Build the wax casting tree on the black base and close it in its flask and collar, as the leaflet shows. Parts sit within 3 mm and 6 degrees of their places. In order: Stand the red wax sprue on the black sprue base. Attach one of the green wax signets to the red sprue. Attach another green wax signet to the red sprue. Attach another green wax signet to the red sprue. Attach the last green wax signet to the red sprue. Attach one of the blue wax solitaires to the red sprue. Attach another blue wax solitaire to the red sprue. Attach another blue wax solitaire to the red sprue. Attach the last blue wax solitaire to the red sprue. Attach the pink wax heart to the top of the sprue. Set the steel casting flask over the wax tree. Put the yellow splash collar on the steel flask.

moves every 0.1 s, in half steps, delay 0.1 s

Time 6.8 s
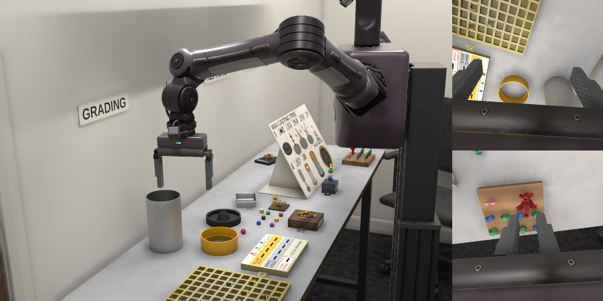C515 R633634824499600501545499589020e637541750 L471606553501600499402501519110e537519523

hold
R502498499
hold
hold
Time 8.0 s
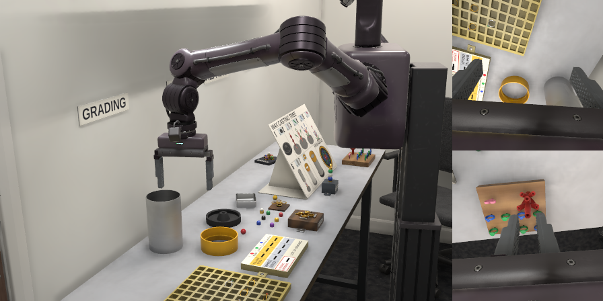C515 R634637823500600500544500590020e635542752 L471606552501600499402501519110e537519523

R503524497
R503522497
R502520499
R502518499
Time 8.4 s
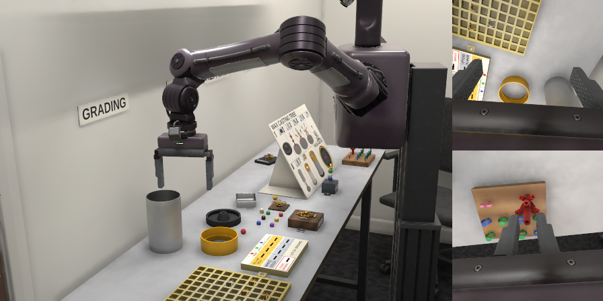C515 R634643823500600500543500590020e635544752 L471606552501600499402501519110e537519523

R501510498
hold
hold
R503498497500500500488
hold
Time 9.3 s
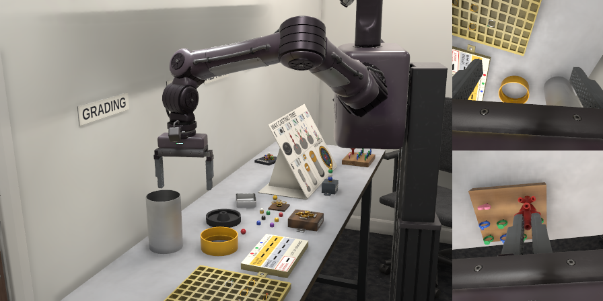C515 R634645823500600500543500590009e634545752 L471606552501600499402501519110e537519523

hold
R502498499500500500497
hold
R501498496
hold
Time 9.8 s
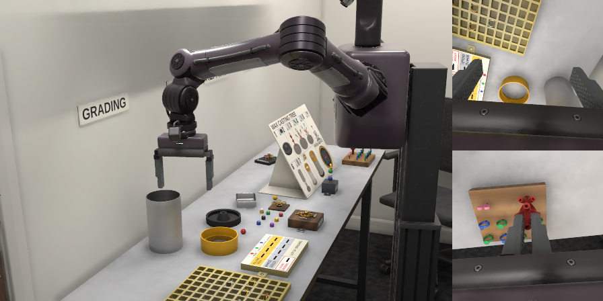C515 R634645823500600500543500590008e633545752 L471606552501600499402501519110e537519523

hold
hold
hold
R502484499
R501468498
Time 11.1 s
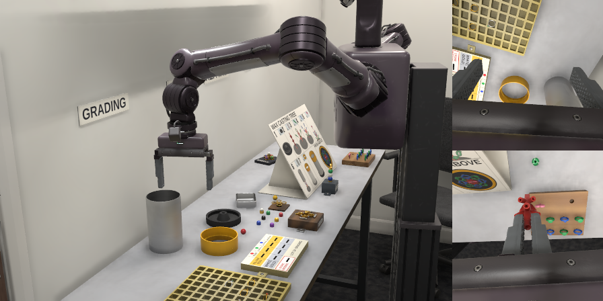C515 R618623804482598493541514590008e649534740 L471606552501600499402501519110e537519523

R422456395482498526500
R422460393482496526500
R423464391480496526500
R423464389477496523500 L503498497
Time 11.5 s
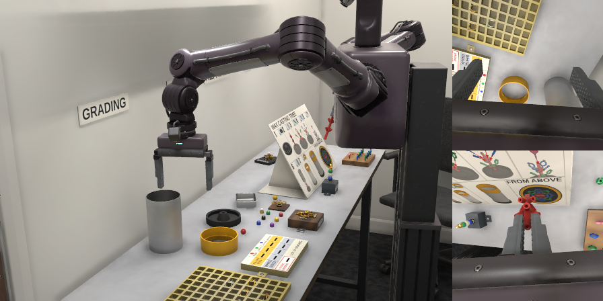C515 R603614784466593483536529588008e658531729 L471606552501600499402501519110e537519523

R423468389476494520500e521534483
R423472389474492518500e517542492
R423474389474492511500e512542501
R425476390475492508500
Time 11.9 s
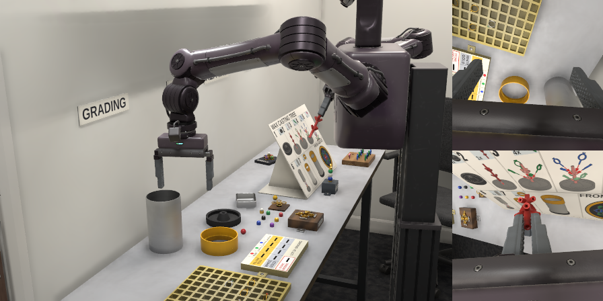C515 R584607757454581464526551582008e664538724 L471606552501600499402501519110e537519523

R425480390476490504500
R426482388477490500500
R427486390481488495500e472540546
R429490391484488491500
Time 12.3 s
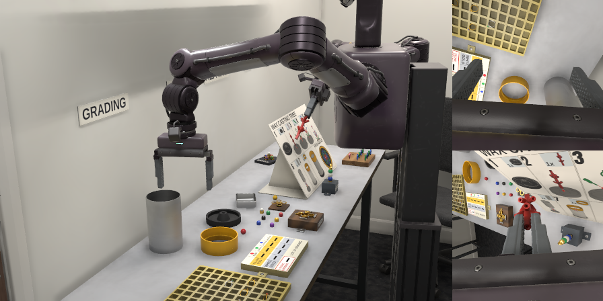C515 R567603733457574448520564574008e663545728 L471606552501600499402501519110e537519523

R428492393487488488500
R428496394490488485500
R428500394495486482500
R427502396499488481500
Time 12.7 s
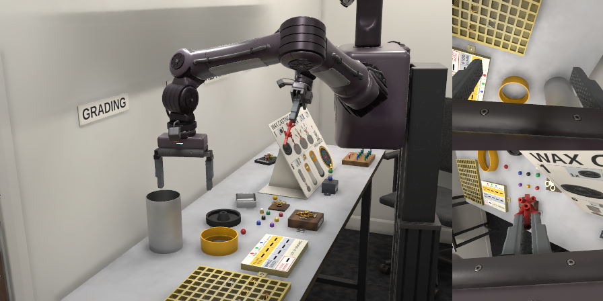C515 R551602709471573438521568570008e651551742 L471606552501600499402501519110e537519523

R429508399504488480500
R428512401509488482500
R427514405515490483500
R426518408519492485500e301502506
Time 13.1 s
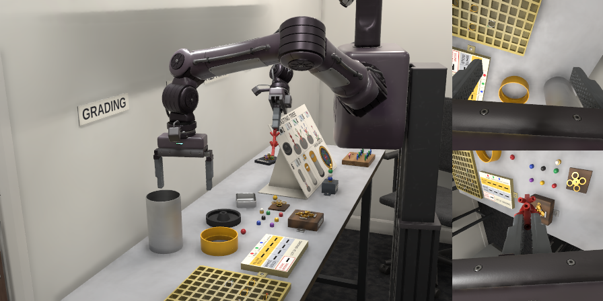C515 R536604690486578439523563575008e618552758 L471606552501600499402501519110e537519523

R426522415525492486500e300486479
R427526419532492490500e307466448
R427532421535494493500e320458422
R423536426537494496500e338444396
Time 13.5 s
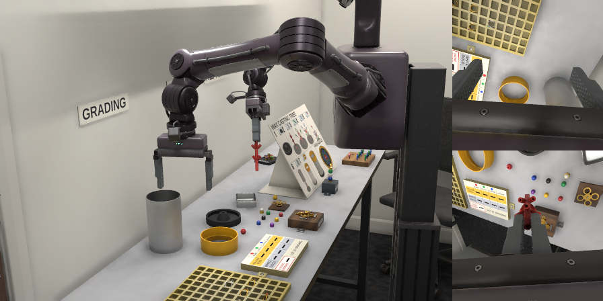C515 R519609671499589454524545586008e574549754 L471606552501600499402501519110e537519523

R421544432540494499500e358430371
R419554442543496502500e378442351
R429558457539498503500e407468357
R447558473532498505500e439480379
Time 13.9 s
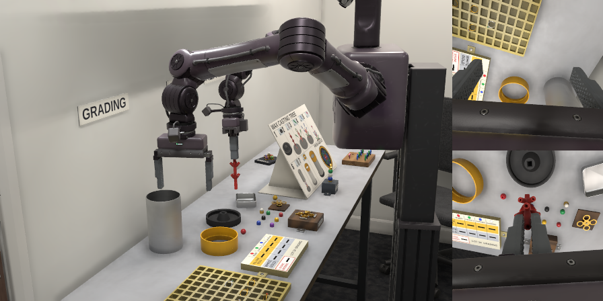C515 R499621655502599487521513597008e543536727 L471606552501600499402501519110e538519523

R470550489521498506500
R489536501510498503500
R501522504 L505496505
hold
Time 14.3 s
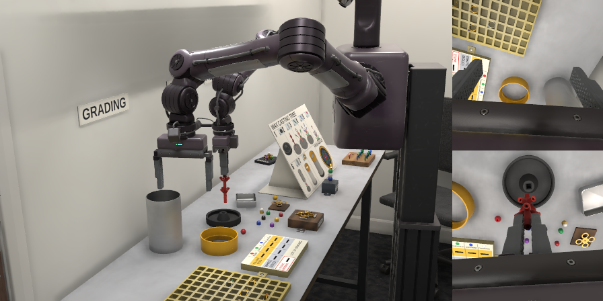C515 R493631652501600500520499598008e534535709 L471606552501600499402501519110e538519523

R501500502499500502500
R502498501
hold
R499508502500498500500
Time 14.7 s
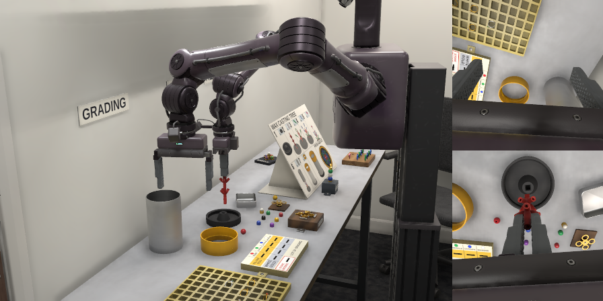C515 R493631652500600500520500598008e533536709 L471606552501600499402501519110e538519523

R494522507499494502500
R494530507499494502500
R496530505499496502500
R499526502
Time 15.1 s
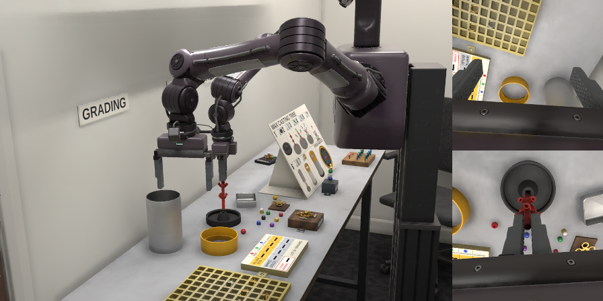C515 R491636653499600500517500599008e533538709 L471606552501600499402501519110e538519523

R502520501
R504516501
R504518501
R505526504
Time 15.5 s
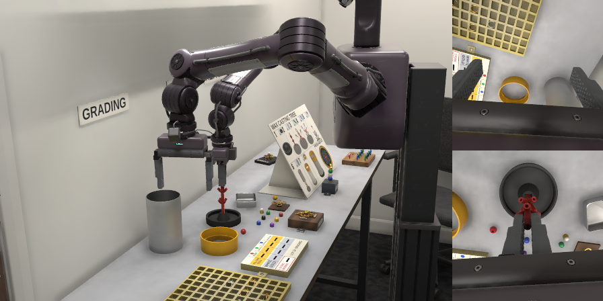C515 R491640653498600500516500599008e532540708 L471606552501600499402501519110e538519523

R503530503501500498511
R499514502
R502504501
hold
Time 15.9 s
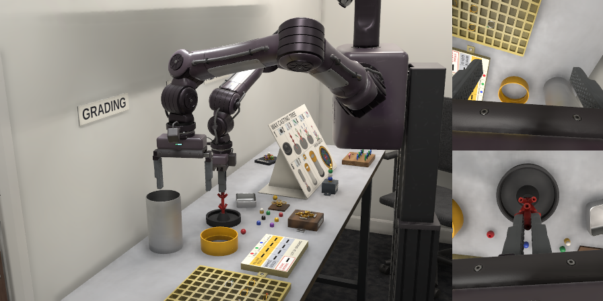C515 R491645653500600501516499599015e531543707 L471606552501600499402501519110e538519523

hold
hold
hold
hold
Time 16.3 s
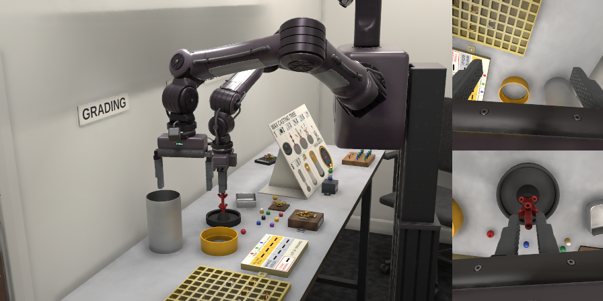C515 R491645653499600501516499599019e531543707 L471606552501600499402501519110e538519523

hold
R503498503
R505498504
R505498504
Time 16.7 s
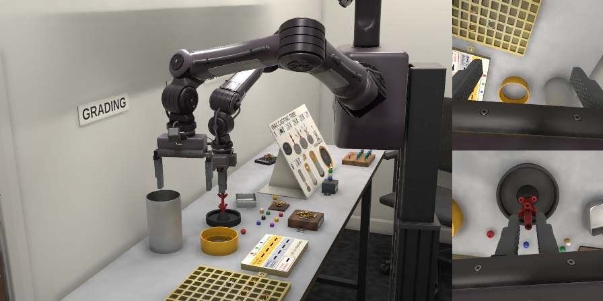C515 R491645653499600501516499599019e531543707 L471606552501600499402501519110e538519523

hold
hold
hold
hold
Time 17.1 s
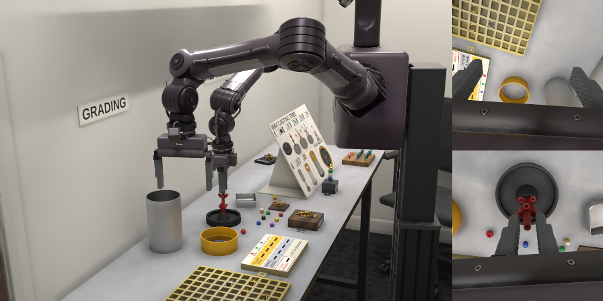C515 R491645653499600501516500599019e531543707 L471606552501600499402501519110e538519523

hold
hold
hold
hold
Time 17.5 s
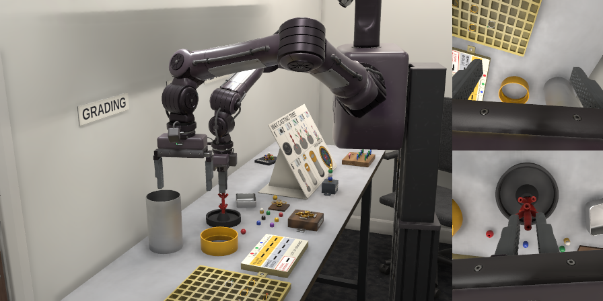C515 R491645653499600501516499599019e531543707 L471606552501600499402501519110e538519523

hold
R503480503
R506458502
R518440503495500496500
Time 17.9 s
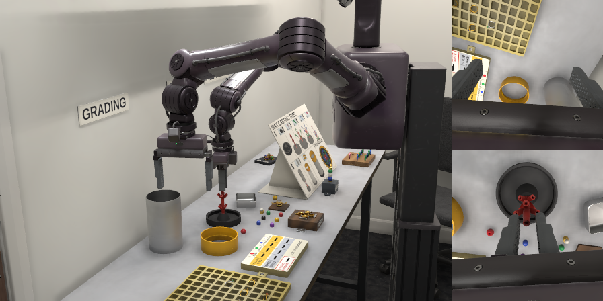C515 R491642654499600501516500599019e532542708 L471606552501600499402501519110e538519523

R537430508490502491505
R558418523487504488500e535462560
R577414536481504486500e552466581
R588422550479504488500e571480601
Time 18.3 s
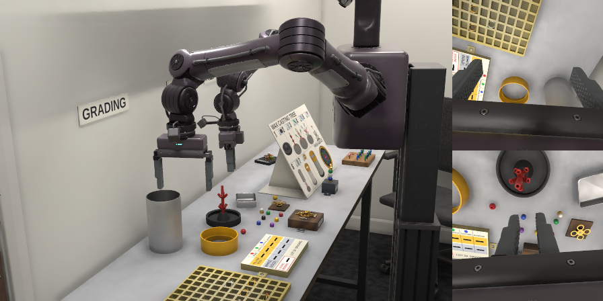C515 R500626656506600492518506598023e537535717 L471606552501600500402501519110e538519523

R593434562476506491500e591496611
R592448572474506495500
R589460581475506501500
R586472587476508506500e658530596
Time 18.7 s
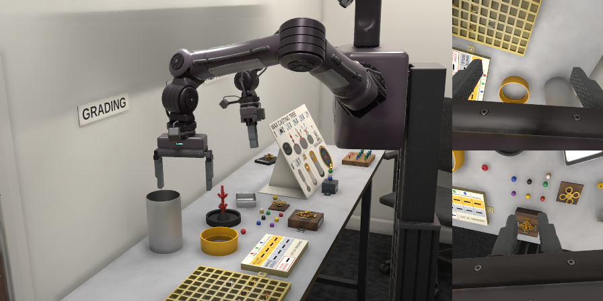C515 R520613670509596474523523594024e558533742 L471606552501600499402501519110e538519523

R581482587477508508500
R575492588480508513500
R571500588481508515500
R568506592484508518500
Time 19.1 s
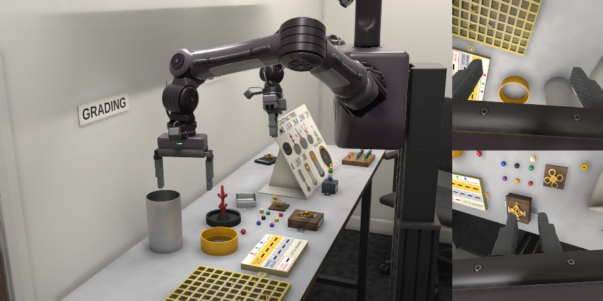C515 R536609690498591458526541588024e595544759 L471606552501600499402501519110e538519523

R567512594488510520500
R567518596492512521500e656554446
R569522601498512522500e646510433
R570526607505512520500e627472426
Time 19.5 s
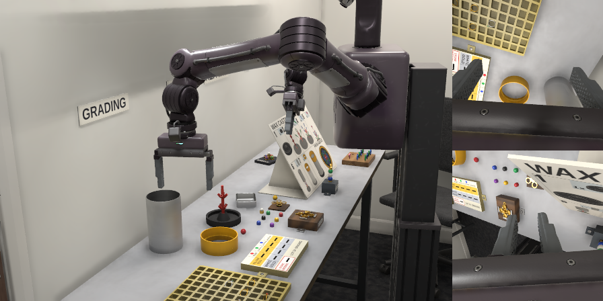C515 R551612711480585451525553581024e633562752 L471606552501600499402501519110e537519523

R567528608509512519500e602442425
R567532608515510515500e577422434
R568532606520510512500e554436442
R568534606523512507500
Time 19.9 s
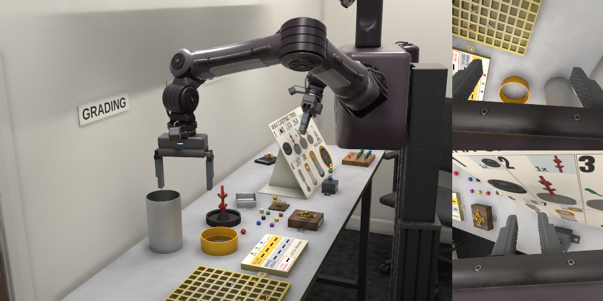C515 R566619735466585460525549584024e657551736 L471606552501600499402501519110e537520523

R572538607524512503500
R574542606526510497500e512486479
R577540603525508492500e505490489
R578540601525508486500e498490501
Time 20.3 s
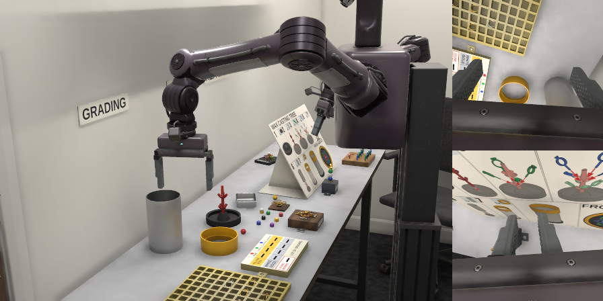C515 R581627758463590479531533589024e663544727 L471606552501600499402501519110e537519523

R580542599524508482500
R583542596519506478500
R588542593516504473500
R589542590511504470500e460494545
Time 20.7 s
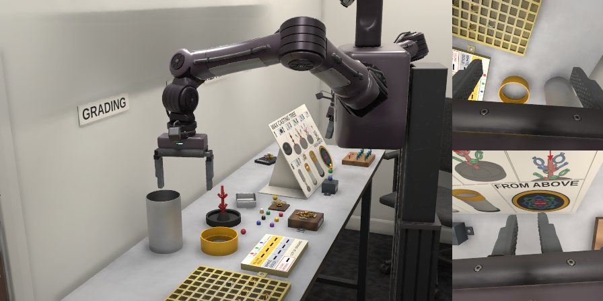C515 R600636781476597495539514591024e661541729 L471606552501600499402501519110e537519523

R592542586506504471500e455502550
R596542581500502469500e445506555
R602542574497502468500
R593540560494502471500
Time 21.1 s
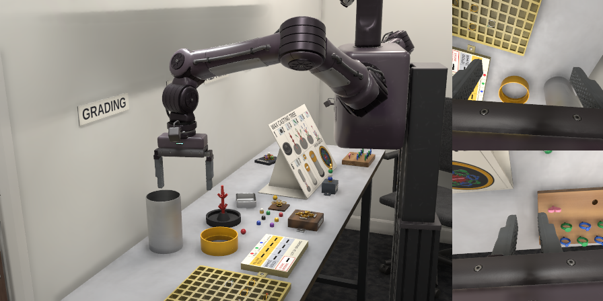C515 R621646800499600498542502591024e651540740 L471606552501600499402501519110e537519523

R581538544492502475500
R556536524493502481500
R527534506
R509524496499500496500
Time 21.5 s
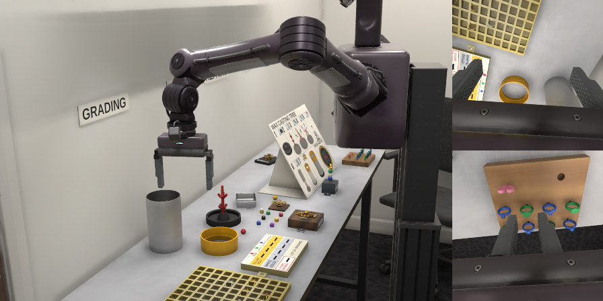C515 R636654808515599492544501590024e637544750 L471606552501600499402501519110e537519523

hold
hold
hold
hold
hold
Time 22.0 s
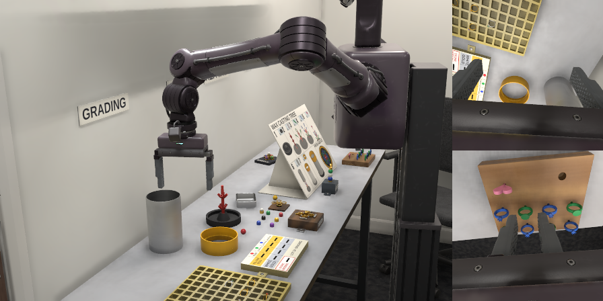C515 R637656808516598492544500590024e635546752 L471606552501600499402501519110e537519523

hold
R500498494
hold
hold
hold
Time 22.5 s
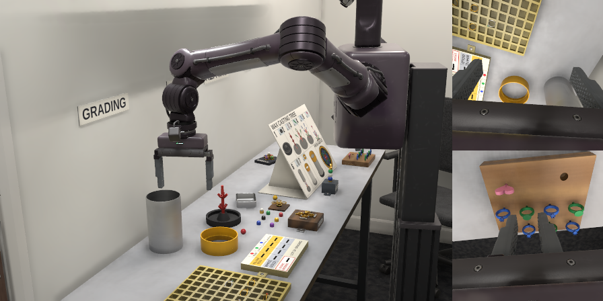C515 R637657808516598492544500590024e636546751 L471606552501600499402501519110e537519523

R501508498
R501518496
R504522495
R505520495
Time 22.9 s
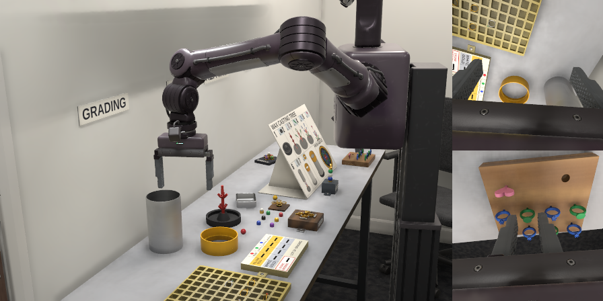C515 R636659807516598492544500590024e635546752 L471606552501600499402501519110e537519523

R507520498
R505518497
R503510497
hold
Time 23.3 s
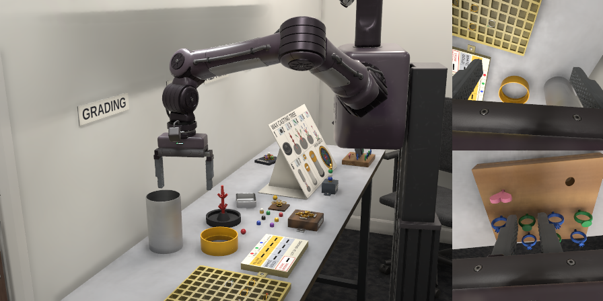C515 R637663807516598492544500590024e633548753 L471606552501600499402501519110e537519523

hold
R501498496501500502495
hold
hold
